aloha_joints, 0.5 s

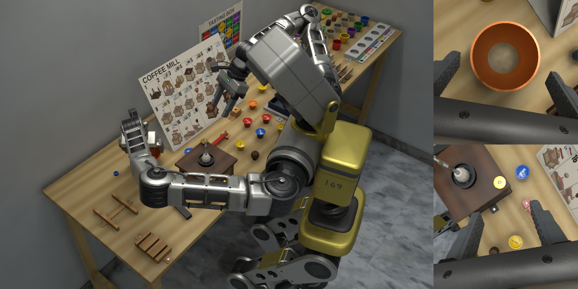R joints 128 58 -109 133 -75 61 20, 359 -120 227, 28 37 -89, 80 -60 0, 60. L joints 95 27 -103 76 -74 55 -20, 567 52 100, 19 -41 -89, -91 -42 0, 110. Torso joints 320. Base. Camera -89 894 1140, 30 -65 -70, -91 -41 0
[1.651, 0.463, -1.798, 1.328, -1.295, 0.956, -0.350, 1.00, 2.240, 1.010, -1.902, 2.320, -1.312, 1.066, 0.354, 0.54, 0.320, 0.000, 0.000, 0.000]

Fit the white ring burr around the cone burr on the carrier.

[1.653, 0.462, -1.798, 1.327, -1.294, 0.957, -0.350, 1.00, 2.296, 1.429, -2.031, 2.391, -1.570, 1.281, 0.585, 0.54, 0.320, 0.000, 0.000, 0.000]
